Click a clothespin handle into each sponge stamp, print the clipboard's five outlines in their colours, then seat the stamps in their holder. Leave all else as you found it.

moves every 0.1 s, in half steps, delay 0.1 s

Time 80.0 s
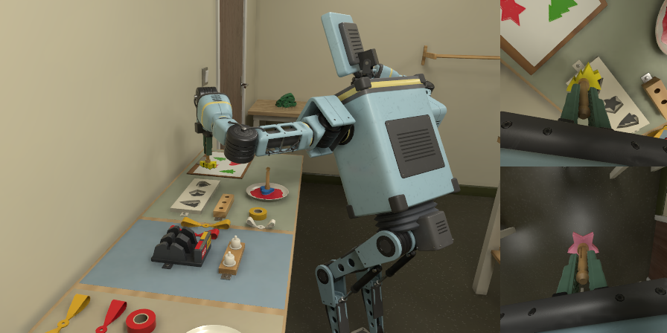C519 R625602739500600500400500505013e698567727 L458615599500600500550500413014e492584535

hold
R498500498
hold
L500502500
hold
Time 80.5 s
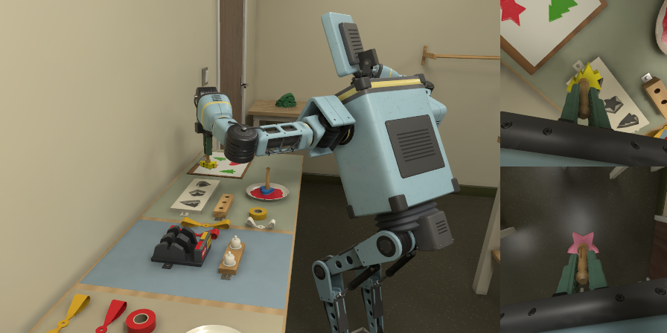C519 R625602739500600500400500505013e698567727 L458615599500600500550500413014e492584535

L500500500
B500501501
B498505511
B495512527
B492520544
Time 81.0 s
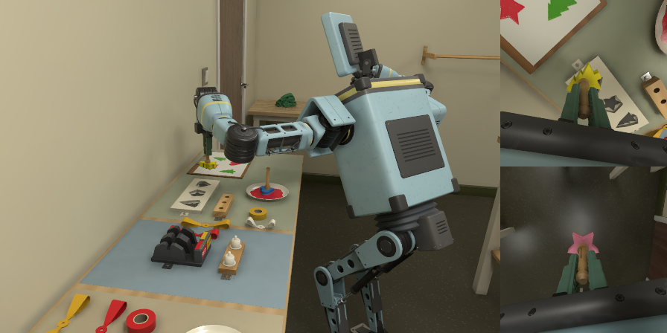C519 R623602739500600500400500504013e696567727 L458615597500600500551500414014e492584533

B490526556
B489527560
B490525555
B492519544
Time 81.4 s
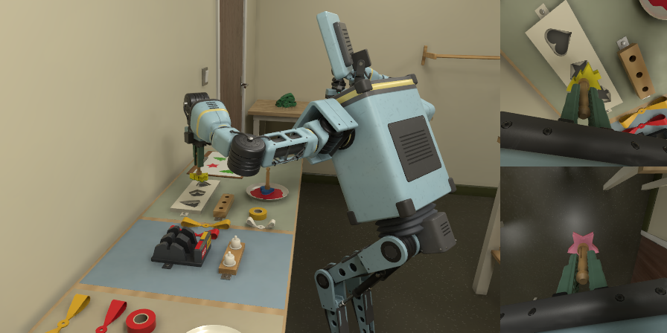C519 R596602727500600500401500488013e670567728 L454615561500600501563500423014e499584504

B495511526
R503502504
hold
L501498504498500500500
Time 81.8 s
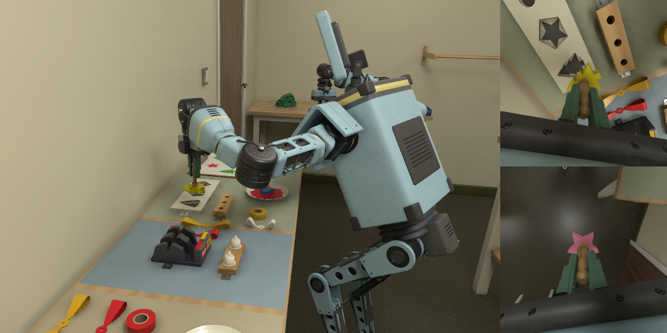C519 R581601718500600500402501479013e655567726 L455615541500600501570501429014e505584488

hold
hold
hold
hold
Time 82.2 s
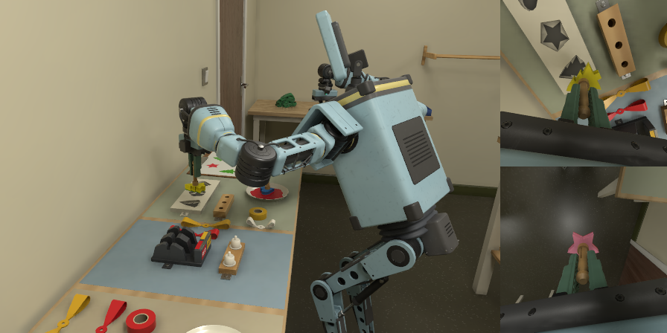C519 R582602719500600500402500480013e656567726 L455615542500600500570500428014e505584489

L490510502
L480522502
L478526502
L482522501
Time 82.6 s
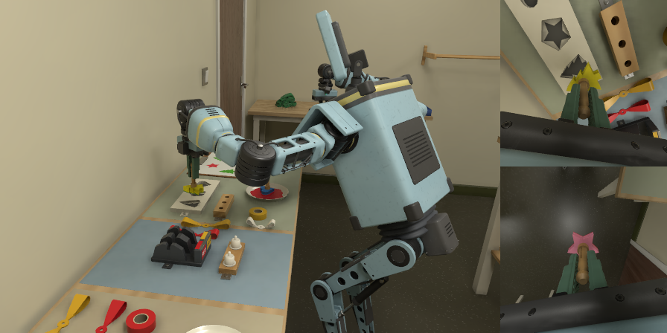C519 R582602719500600500402500480013e656567726 L453617542500600500570500428014e504584489

L490512502
hold
L500500500
hold
L498502502
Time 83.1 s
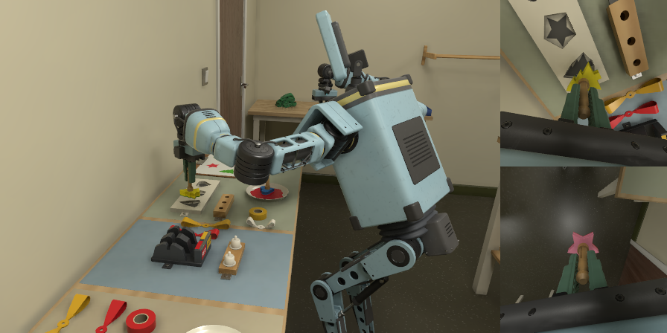C519 R582602719500600500402500480013e656567726 L451620542500600500570500428014e503583490

L496518511500502500500
L494534520500504500500
L495538515
L497534507
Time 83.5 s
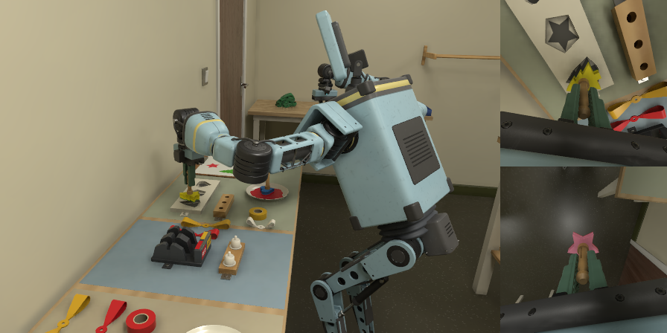C519 R582602719500600500402500480013e656567726 L450625545500600500569500427014e502583490

L500530500
L500522500
L500512500
hold
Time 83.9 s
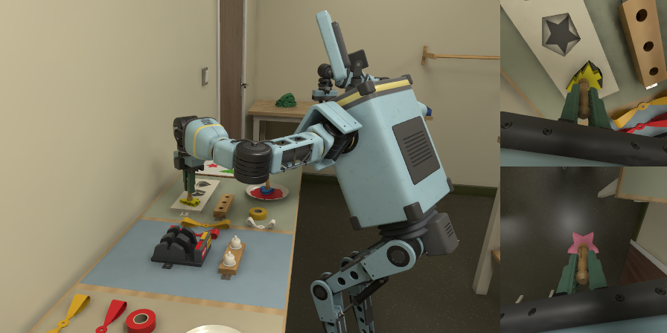C519 R582602719500600500402500480013e656567726 L450630545500600500569500427014e502584490

hold
R479504496500504500500
R455508490500506500500 L500502500500500500516
R432512484500510500500
R415516480500514500500 L500498500
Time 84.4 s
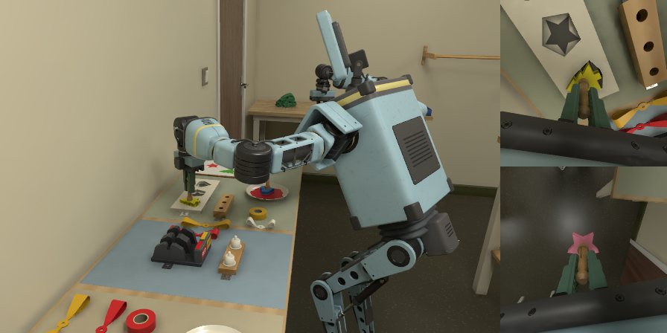C519 R578602718500600500402500482013e651567727 L450630545500600500569500427019e503584490

R402518478500514500500 L502480498
R394518475500516500500e400492490 L504460497
R391518474500516502500e399490483 L506444497
R392518476502516502500e400494476 L506436497
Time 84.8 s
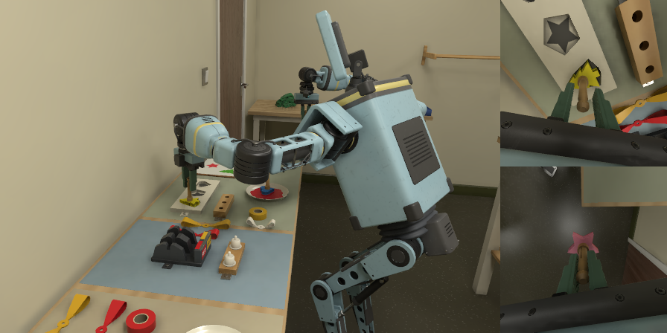C519 R557606713501600499400501493013e631565726 L450626545500600500569500427030e503583490

R392520476500516502500e394500469 L504442497
R390520476500518502500e395502461 L504458497
R389520474500518502500 L502480498
R394518475500516502500 L500494500
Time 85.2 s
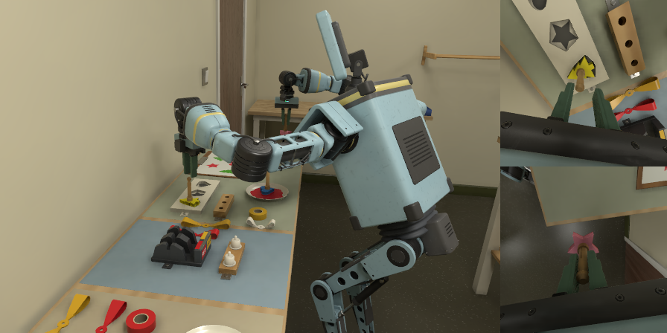C519 R534610708501600499400501506013e609565719 L451615544500600500569500427030e502582491

R402518478500514500500 L500500500
R413516480500514500500
R432512484502510502500
R455508490502506502500
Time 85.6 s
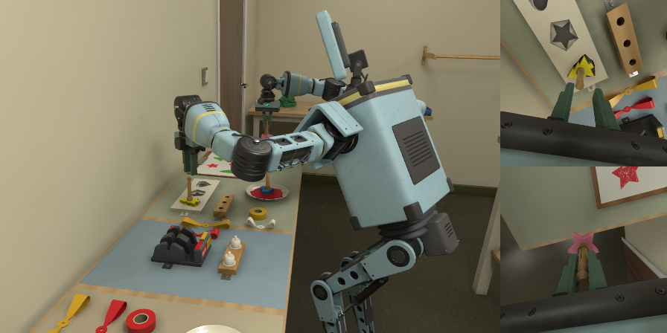C519 R512614702501600499401501517013e588567706 L451614544500600500569500427030e502581491

R477502498500504502500
R494500501
hold
hold
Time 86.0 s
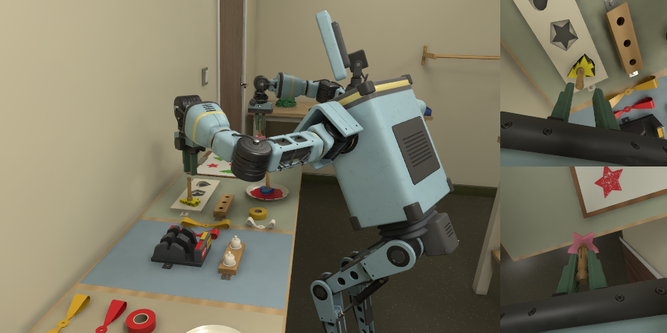C519 R506615701500600500402500520013e582568700 L451614544500600500569500427030e502581491

hold
R500500500
hold
R500500502
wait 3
B500501502
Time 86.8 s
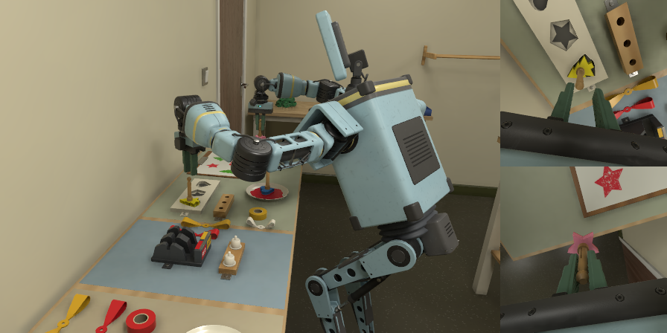C519 R506615701500600500402500520013e583568700 L451614544500600500569500427030e502581491

B499505508
B497510517
B495516526
B493521534
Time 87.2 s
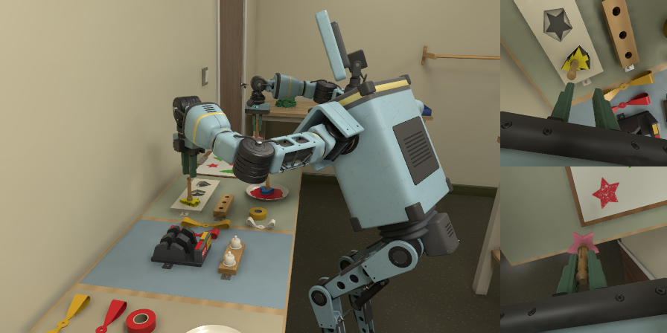C519 R501615695500600500401500517013e579568698 L451614536500600500571500430030e503581487

B492525541
B491528548
B490531553
B489533556
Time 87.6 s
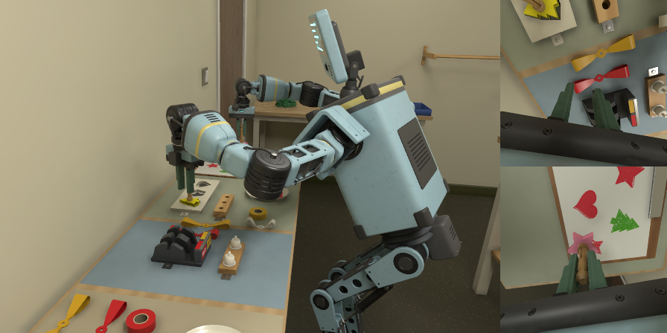C519 R483615668500600500400500504013e561568682 L455614504500600500580500440030e512581463

B488535559
B488536559
B488536559
B488534557
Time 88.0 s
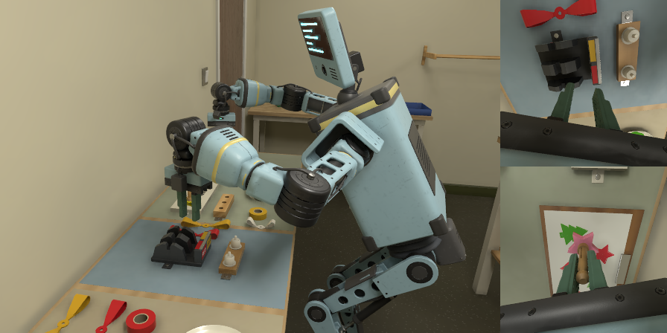C519 R465615627500600500401500486013e540568656 L467614461500600500589500455030e530581432

B489532554
B490529550
B492525544
B493522537
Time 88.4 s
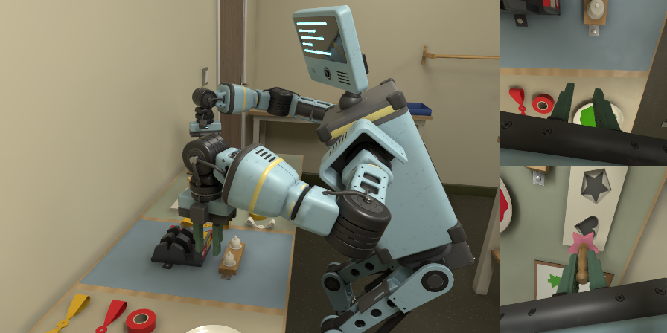C519 R455615589500600500405500470013e524568628 L484614425500600500595500470030e551581406

B495517528
B496512520
B498507512
hold
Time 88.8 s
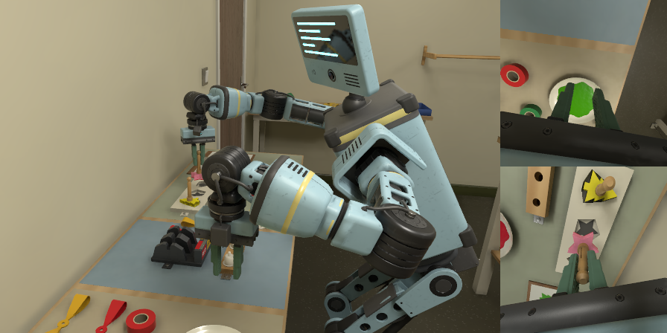C519 R453615569500600500407500463013e517568612 L494614408500600500597500477030e565581393

hold
hold
hold
hold
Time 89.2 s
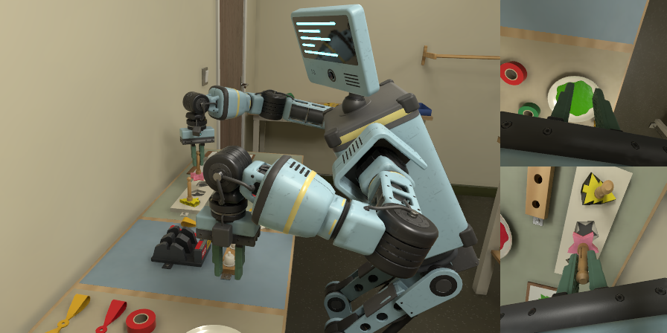C519 R453615569500600500407500462013e517568611 L494614408500600500597500478030e566581392

hold
hold
hold
R499510492
R497522484500498500500
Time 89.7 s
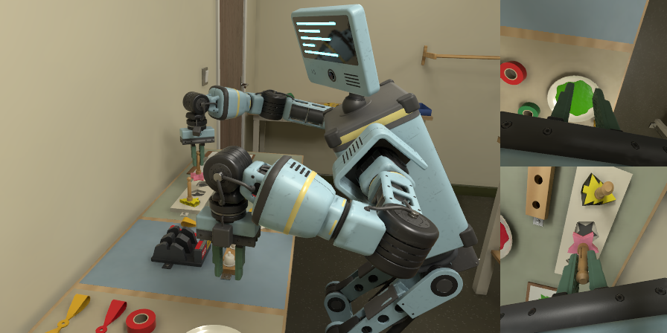C519 R453615569500600500407500462013e517568611 L494614408500600500597500478030e566581392

R496526480
R497520482500498500500
R498512490
hold
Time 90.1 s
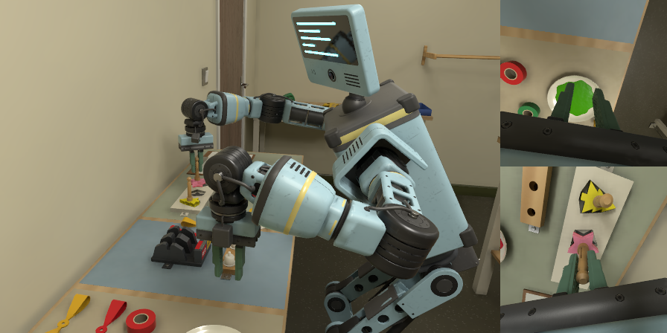C519 R452620565500600500408500461013e516570608 L494614408500600500597500478030e566581392

hold
hold
R500518508500498500500
R499538515
R498542513
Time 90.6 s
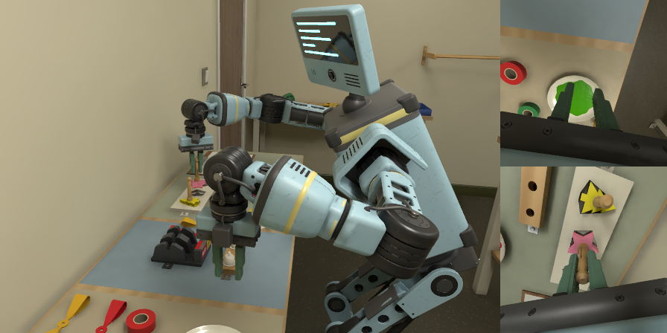C519 R452622566500600500408500460013e516571608 L494614408500600500597500478030e566581392

R499534504
R500526500
R502522500
R500512500
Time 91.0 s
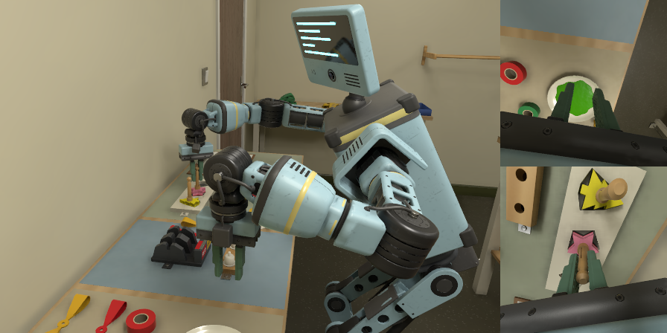C519 R452630567500600500408500460013e516576610 L494614408500600500597500478030e566581392

hold
hold
hold
R500500500
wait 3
R500500500500500500516
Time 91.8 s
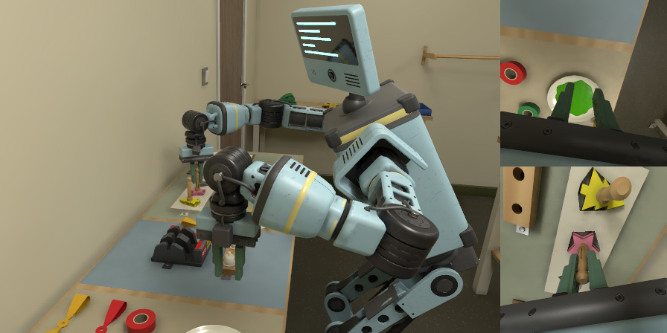C519 R452631567500600500408500460013e516576610 L494614408500600500597500478030e566581392

hold
hold
hold
R500492500
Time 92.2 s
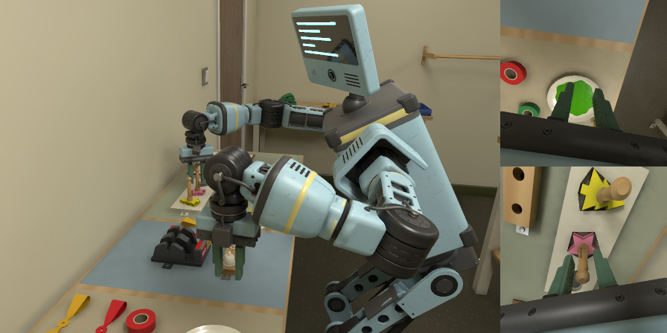C519 R452631567500600500408500460029e516576610 L494614408500600500597500478030e566581392

R500470500
R508446500
R527424503
R551424509
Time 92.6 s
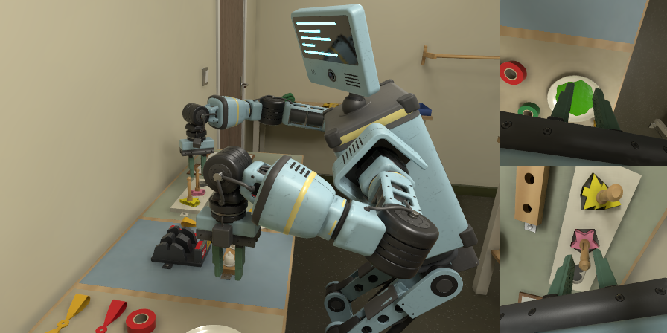C519 R453622567500600500408500460029e516573611 L494614408500600500597500478030e566581392

R576450512
R592478513
R607492516
R619498516
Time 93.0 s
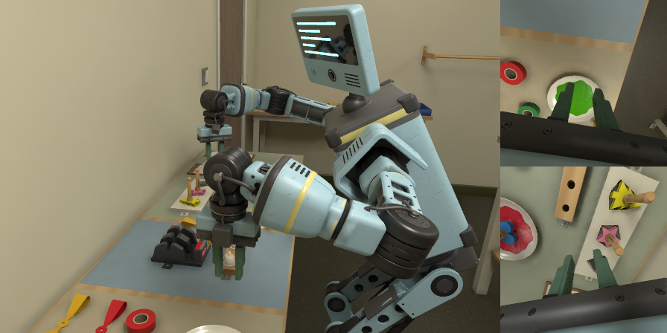C519 R470613570499600500408499460029e520566625 L494614408500600500597500478030e566581392

R623500517e538488572
R623500517
R619502516
R612502513
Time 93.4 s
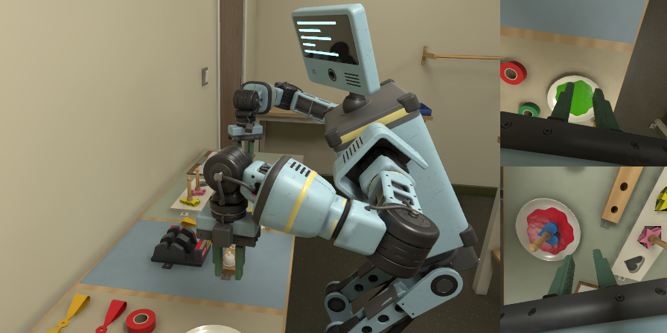C519 R497613574499600500408499460029e529564641 L494614408500600500597500478030e566581392

R587500510
R565502508502500500500
R535502503
hold
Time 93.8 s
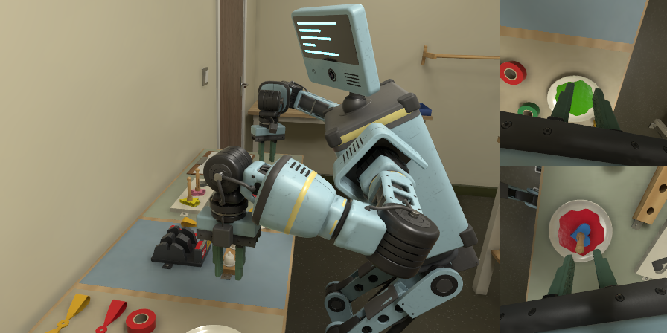C519 R514613576499600500408499460029e534564649 L494614408500600500597500478030e566581392

hold
R500500500500500498500
R500502500e502494500
R500518500
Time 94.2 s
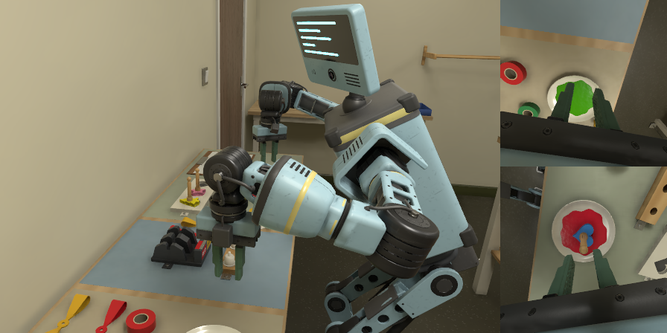C519 R515613576500600500408500460029e535564650 L494614408500600500597500478030e566581392

R500538500
R500554500
R500562500
R500560500
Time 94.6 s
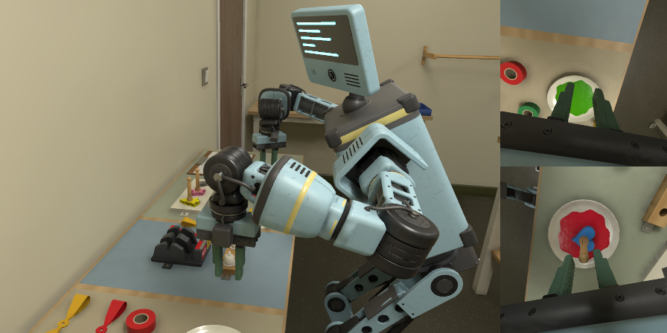C519 R515622576500600500408500460029e534567650 L494614408500600500597500478030e566581392

R500550500
R500528500
R500510500
hold
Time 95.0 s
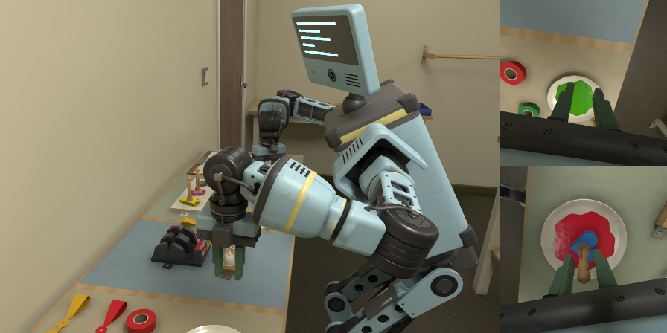C519 R515630576500600500408500460029e533573650 L494614408500600500597500478030e566581392

R500500500500500500470
hold
hold
hold
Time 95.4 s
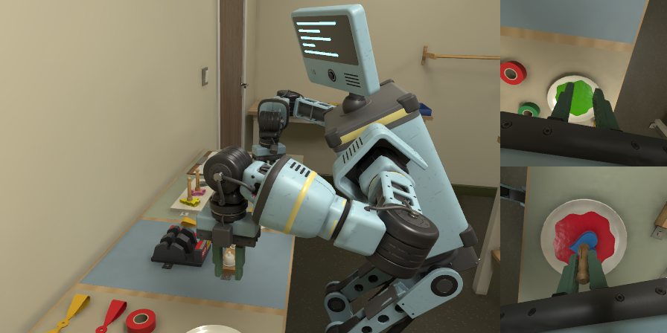C519 R515631576500600500408500460014e533573650 L494614408500600500597500478030e566581392

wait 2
R500476500e502482502
R494450501500502500500e506466499
R471432506500506500500
R443432511500508500500
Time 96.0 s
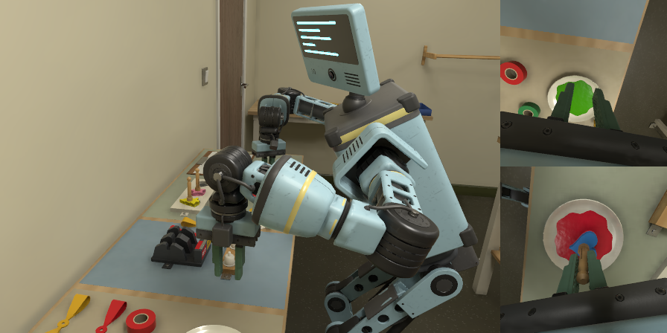C519 R514625576500600500408500461013e534569650 L494614408500600500597500478030e566581392

R412452519500512500500
R390482523500516500500
R381498525500518500500e478502472
R379502525500518500500
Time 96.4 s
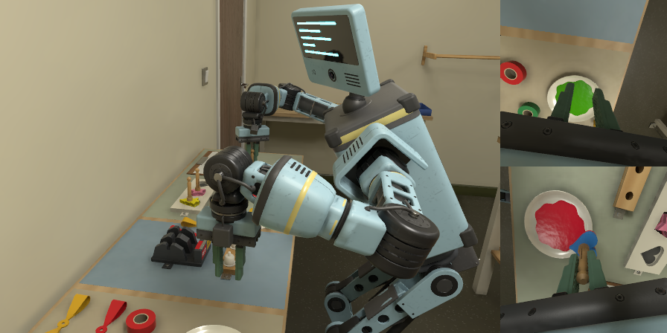C519 R496615580500600500405500469013e532566647 L494614408500600500597500478030e566581392

R379500525500518502500
R379504525500518502500
R384506524500518502500
R400514521500516502500
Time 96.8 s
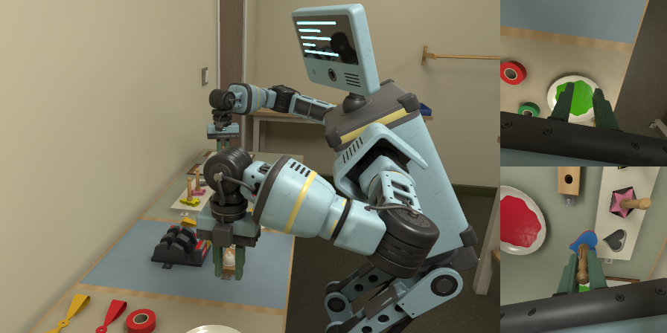C519 R470615585501600499402501482013e525567637 L494614408500600500597500478030e566581392

R433524513502510502500
R469532506502504502500
R488524502
hold
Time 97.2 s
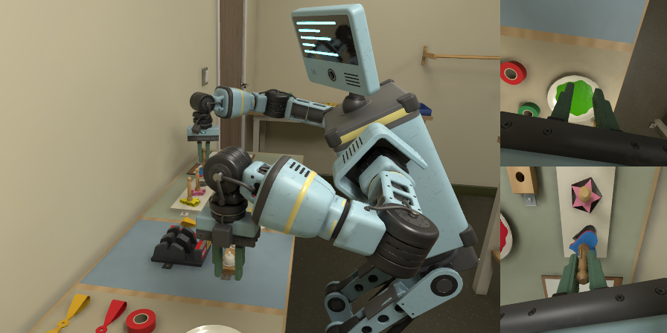C519 R455619588501600500400501490013e520570627 L494614408500600500597500478030e566581392

hold
R500500500
hold
R500510500
R502528500
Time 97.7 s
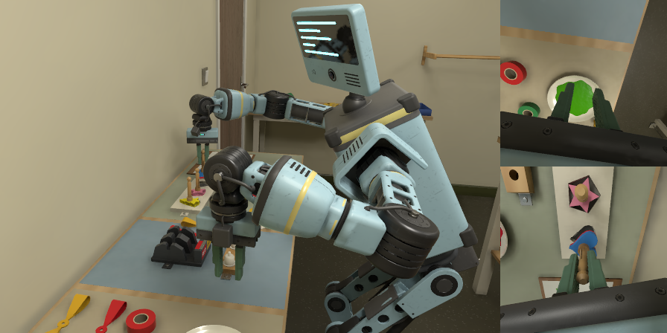C519 R454620588500600500400500490013e520571627 L494614408500600500597500478030e566581392

R502540500
R502538500
R500530500
R502524502
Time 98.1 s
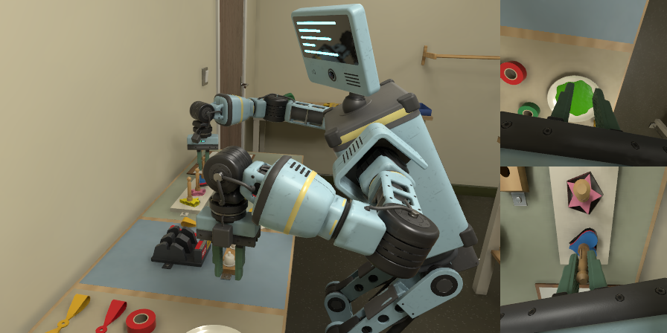C519 R455627588500600500400500490013e520574628 L494614408500600500597500478030e566581392

R500518500
R500508500
hold
hold
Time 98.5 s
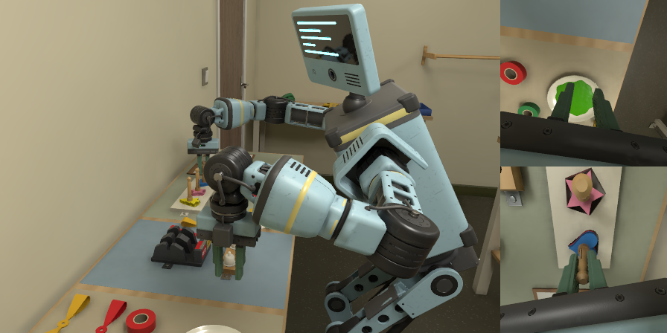C519 R455631588500600500400500490013e520576628 L494614408500600500597500478030e566581392

hold
R500502500500502500516
hold
hold
hold
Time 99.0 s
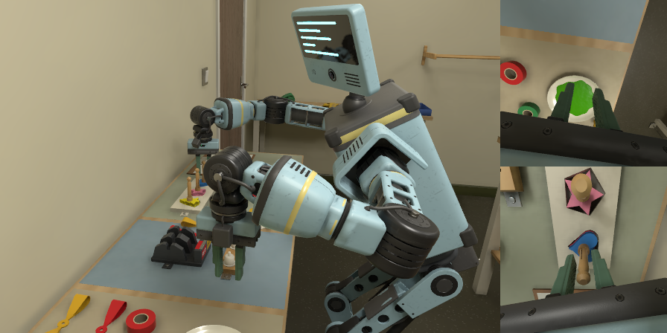C519 R455631588500600500400500491029e520576628 L494614408500600500597500478030e566581392

R500494500500500500503
R500476500
R500454500500500500506
R500428500
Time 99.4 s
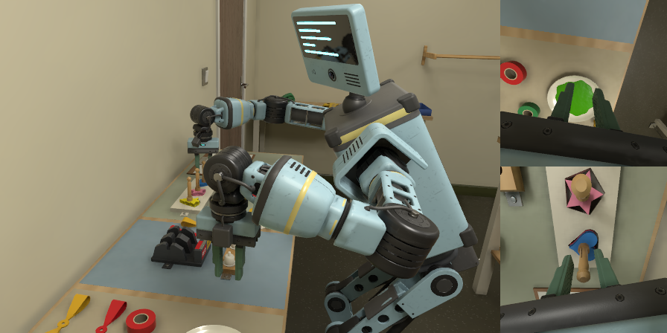C519 R455629588500600500400500491032e520575628 L494614408500600500597500478030e566581392

R500408500500498500506
R500396500e503444481
R504394499500500500508e506440480
R520398496
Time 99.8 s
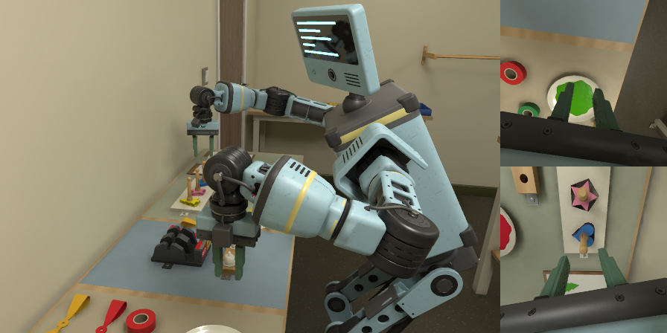C519 R455610588500600500400500490044e521566626 L494614408500600500597500478030e566581392

R540404495500500500506
R566438494
R580472491
R570494493
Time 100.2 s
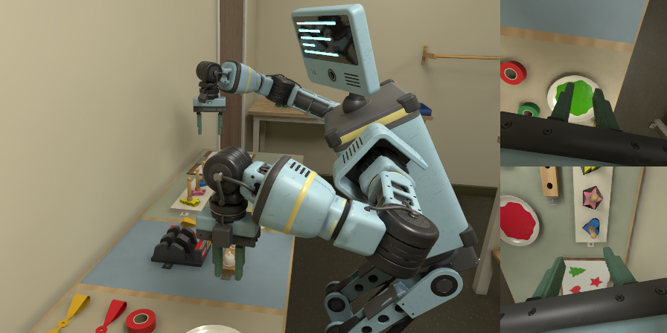C519 R463591587499600500400499491058e525556629 L494614408500600500597500478030e566581392

R550500495
R528502497
R508502499500500498503
hold
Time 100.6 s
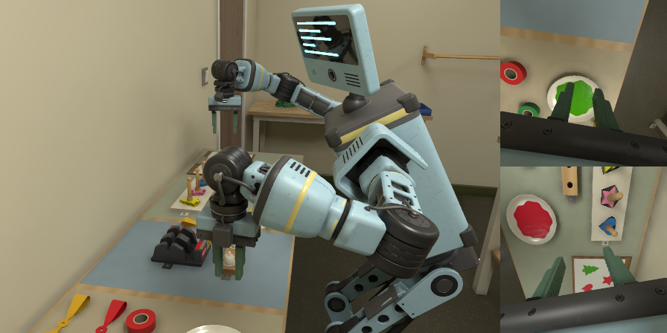C519 R475590586499600500400499491058e529555637 L494614408500600500597500478030e566581392

hold
R500500500
hold
hold
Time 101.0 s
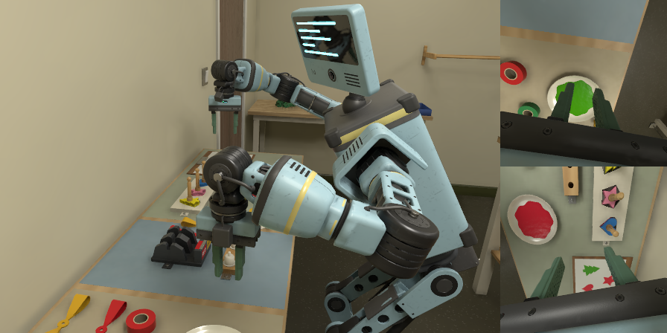C519 R475590586500600500400500491061e529555636 L494614408500600500597500478030e566581392

hold
hold
hold
hold
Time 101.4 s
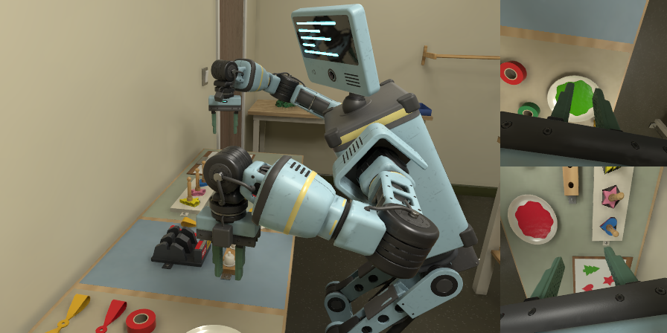C519 R475590586500600500400500491061e529555636 L494614408500600500597500478030e566581392

hold
hold
hold
hold
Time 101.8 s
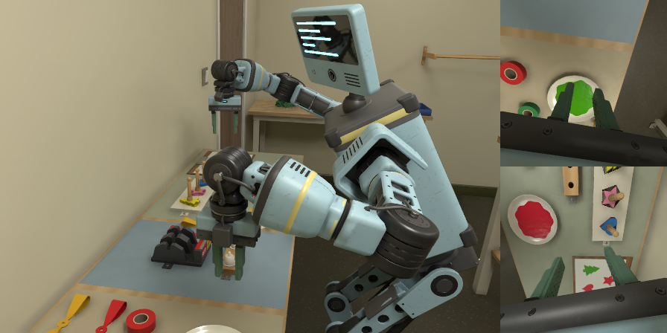C519 R475590586500600500400500491061e529555636 L494614408500600500597500478030e566581392

done
